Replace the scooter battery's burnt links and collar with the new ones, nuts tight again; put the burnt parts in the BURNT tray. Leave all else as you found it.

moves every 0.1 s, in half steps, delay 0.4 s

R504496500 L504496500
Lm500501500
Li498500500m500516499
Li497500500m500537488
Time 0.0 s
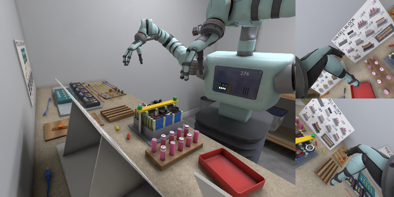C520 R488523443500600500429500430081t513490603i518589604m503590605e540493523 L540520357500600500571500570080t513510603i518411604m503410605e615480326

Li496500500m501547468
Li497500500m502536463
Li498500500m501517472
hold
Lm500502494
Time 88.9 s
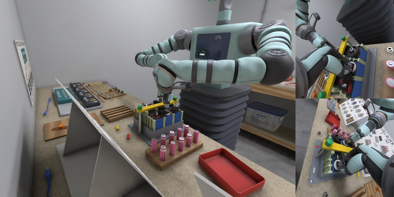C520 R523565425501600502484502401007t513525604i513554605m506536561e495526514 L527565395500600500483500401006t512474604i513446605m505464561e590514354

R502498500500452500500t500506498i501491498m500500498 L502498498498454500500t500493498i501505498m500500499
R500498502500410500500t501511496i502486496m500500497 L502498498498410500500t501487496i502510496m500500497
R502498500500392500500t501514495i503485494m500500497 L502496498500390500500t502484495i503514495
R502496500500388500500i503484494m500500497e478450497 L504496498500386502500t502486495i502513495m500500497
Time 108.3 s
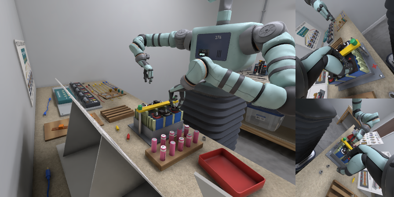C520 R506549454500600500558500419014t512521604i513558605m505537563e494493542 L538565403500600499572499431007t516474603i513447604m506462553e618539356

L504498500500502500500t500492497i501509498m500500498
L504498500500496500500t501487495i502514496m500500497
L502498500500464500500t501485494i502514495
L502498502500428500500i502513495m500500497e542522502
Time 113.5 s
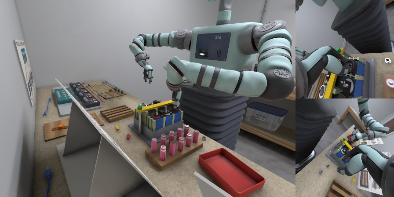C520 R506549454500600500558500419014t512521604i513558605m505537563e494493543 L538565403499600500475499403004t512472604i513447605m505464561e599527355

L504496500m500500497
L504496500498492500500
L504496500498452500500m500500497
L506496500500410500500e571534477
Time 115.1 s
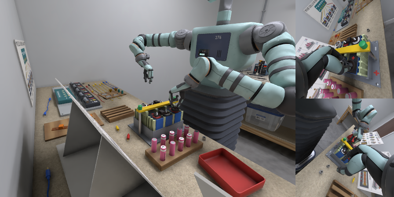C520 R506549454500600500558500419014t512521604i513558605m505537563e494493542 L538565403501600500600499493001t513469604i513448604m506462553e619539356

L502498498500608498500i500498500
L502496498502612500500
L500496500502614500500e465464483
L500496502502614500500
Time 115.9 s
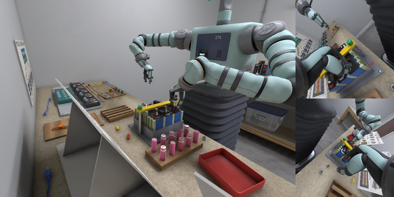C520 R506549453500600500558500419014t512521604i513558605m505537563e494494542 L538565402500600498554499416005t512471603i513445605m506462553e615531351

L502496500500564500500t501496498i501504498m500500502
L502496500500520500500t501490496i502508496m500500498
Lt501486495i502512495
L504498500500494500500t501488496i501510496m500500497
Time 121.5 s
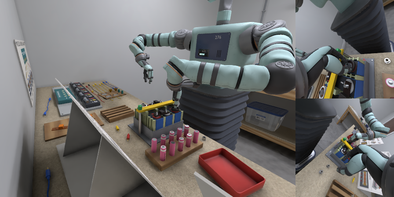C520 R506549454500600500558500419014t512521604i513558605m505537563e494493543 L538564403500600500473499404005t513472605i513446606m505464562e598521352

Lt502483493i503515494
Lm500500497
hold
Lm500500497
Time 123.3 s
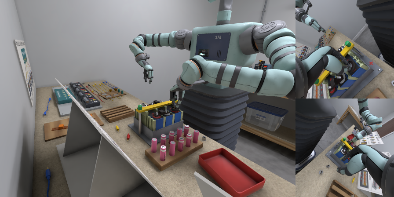C520 R506549454500600500558500419014t512521604i513558605m505537563e494493543 L538564403501600499561499421001t511469604i514449605m505462553e612524348

L502494500498436502500t501496499i500504499
L502496500498486502500t499500500i500499500
L502498500498546500500t499501500i500499500
L502498500498592498500t499501500i500498500
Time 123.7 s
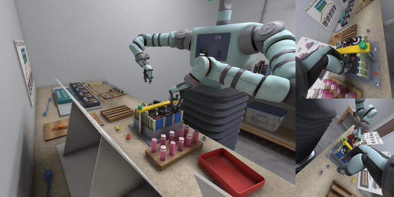C520 R506549454500600500558500419014t512521604i513558605m505537563e494493543 L538564403501600500600499493001t512469604i514449605m505462553e616531351

L502498498500608498500t500502500i501498500
L502496498502612500500t500504500i501497500e491454476
L500496498502614500500t500503499i501497499
L500496500502612500500t500504500i499498500m500500501e450480504
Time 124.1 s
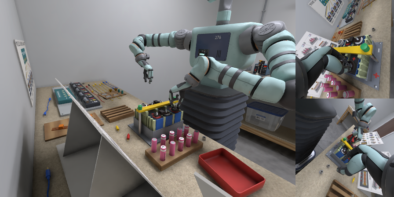C520 R506549454500600500558500419014t512521604i513558605m505537563e494493542 L538564403500600500600500496003t512471605i514447605m505462553e616533352

L500494502502612500500i499500500m500501505
L500496502502614500500t501498500i498500500m500501509
L502496502500614500500t501495500i499504500m500501508
L502496502500604500500i499504500
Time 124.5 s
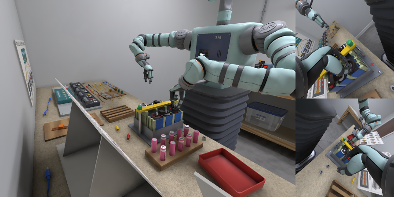C520 R506549453500600500558500419014t512521604i513558605m505537563e494494542 L538564403501600499555499416008t512474604i515444605m505462553e614523347

L502496502500564500500t501498500i500504500
Lt500501500i500505500
Li500505500
L504496500498494500500t500496499i500502499
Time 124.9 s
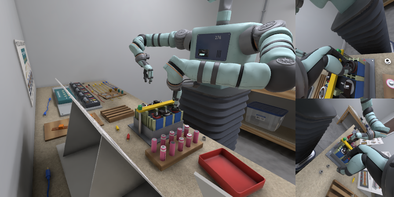C520 R506549454500600500558500419014t512521604i513558605m505537563e494493543 L538564403500600500473500404006t512473604i513445605m505464561e598519351

L502498498498454500500t501490497i501507497m500500499
L502498498500410500500t502484495i502512495m500500497
L504498498500392500500t502483494i502514494e583526471
L504498498500388502500m500500497
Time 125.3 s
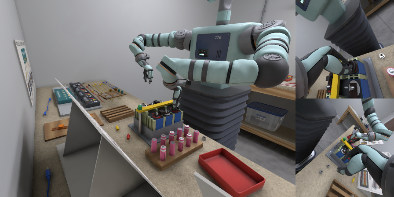C520 R506549454500600500558500419014t512521604i513558605m505537563e494493543 L538564403500600500456500410005t513474605i513450606m505464562e591517354

L504498498500386502500t502485495m500500497
L504498500502388502500t503486495e560514488
L504498500502388502500m500500497
L504498500500388502500e519538515
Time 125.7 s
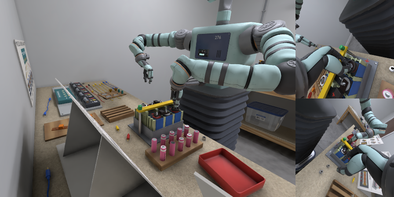C520 R506549454500600500558500419014t512521604i513558605m505537563e494493543 L538564403501600499511499401001t512471604i513450605m505464560e603520349

L504498500500386502500
L502496500500394502500t502490497i502512496m500500498
L502496500498436502500t500497499i500504499m500499500
L502498500498488502500t499500500i500499500m500500501
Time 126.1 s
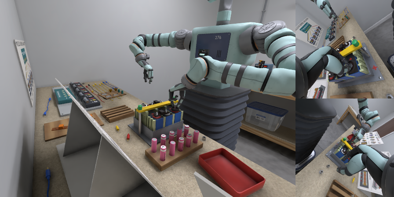C520 R506549454500600500558500419014t512521604i513558605m505537563e494494543 L538564403501600499583499444001t512470604i513449605m505463557e616523346

L504500500500546500500t500501500i500498500
L504500500500590498500t500501500i500498500
L502498498500608500500t500502500i500498500e511448470
L500496498500612500500t500502500
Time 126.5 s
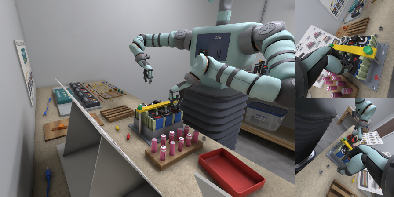C520 R506549454500600500558500419014t512521604i513558605m505537563e494493542 L538564403500600500599500511002t512471604i513449605m505463555e613532352

L500494498500612500500e470466491
L500496500502612500500
L500496502502614500500
L500494502502614500500t501499500i500502500m500500506
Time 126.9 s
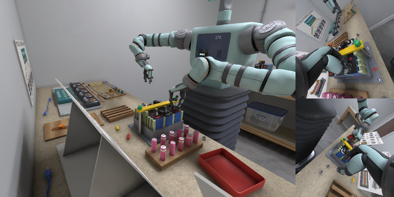C520 R506549453500600500558500419014t512521604i513558605m505537563e494493542 L539564403501600499585498447005t512472604i513445605m506463556e616524347

L502496502502612500500t501496500i500504500
L502496504500604498500
L502496502500564498500t500501500i500504500
L502496502500522500500i500504500
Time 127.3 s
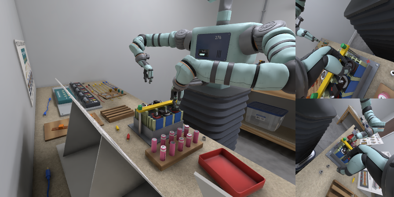C520 R506549454500600500558500419014t512521604i513558605m505537563e494493543 L538564403500600499515499401006t512473604i513445605m506463556e606519347

Lt501494498i501505498
L504496500498494500500t502487496i502510496m500500497
L504498498498454500500t502482494i502513495
L504498498500410500500
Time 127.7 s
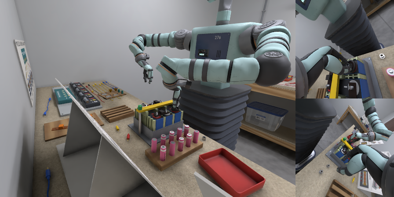C520 R506549454500600500558500419014t512521604i513558605m505537563e494493543 L538564403500600500458500409004t513472605i513448605m506463562e591515354

L504498498500392500500m500500497e583522469
L504498498500388502500i502513495
L504498500500386502500m500500497
L504498500500386502500t503486495m500500497e558512486
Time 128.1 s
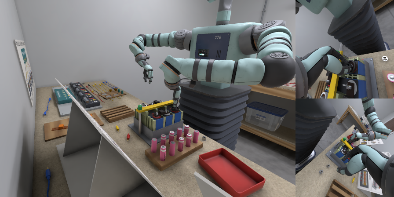C520 R506549454500600500558500419014t512521604i513558605m505537563e494493543 L538564403500600499479499402001t512471604i513451605m506463560e594516352

L504498500502388502500
L502498500502388502500
L504498500500386502500i503515494m500500498e495552528
L504498500498394502500t502490497i502511496
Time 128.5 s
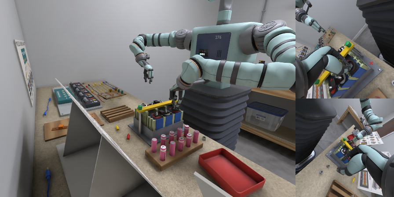C520 R506549454500600500558500419014t512521604i513558605m505537563e494493543 L538564403501600498560498420001t512469604i513449605m506463557e610518346

L502496500498434504500t500497499i500504499m500499500
L502498500500486502500t499501500i499500500m500500501
L504500500500544500500t500501500i500498500
L504500498500590500500t500501500i500498500
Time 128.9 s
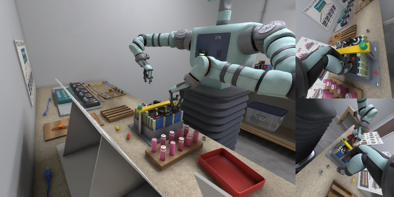C520 R506549454500600500558500419014t512521604i513558605m505537563e494493543 L538564403501600500600499493001t512469604i513449605m506463554e615526348

L502498498500610500500t500502500i500498500
L500496498500612500500t500503500i500498500e489450480
L500494500502612500500
L500494502502612500500
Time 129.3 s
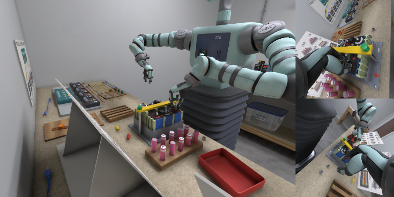C520 R506549454500600500558500419014t512521604i513558605m505537563e494493542 L539564403501600499599499486003t512471604i513447605m506463555e614528349

L500496502502612500500t500501500m500500502e437496520
L500496502502614500500t501499501i500503500m499500508
L502496504502614500500t501497501i500505500
L502496504500604498500t501496501i500505500
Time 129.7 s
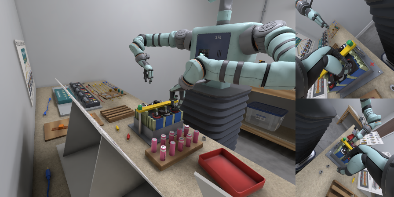C520 R506549453500600500558500419014t512521604i513558605m505537563e494493543 L538564403501600498555498416007t512474604i513444605m506463555e612517345

L502496502500564500500t500499500i500506500
L502496502500522500500t500495499i500504499
Lt501490496i501509496m500500498
Lt502483494i503513494m500500497
